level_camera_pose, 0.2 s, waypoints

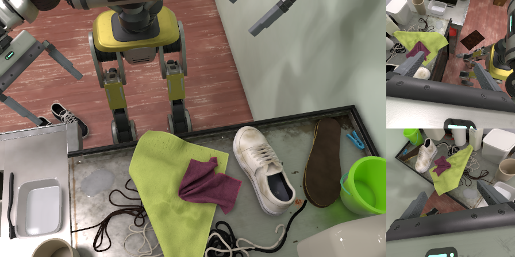R -251 563 353, 67 65 -36, -53 8 -84, 110. L 130 515 545, -66 68 -31, -30 14 94, 110. Camera 1741, 3 89 45, 100 -4 0
R437641338567565464447508416110 L533629386434568469470514594110

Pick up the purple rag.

R439642338567565464447508416105 L533630385435568466466514593110
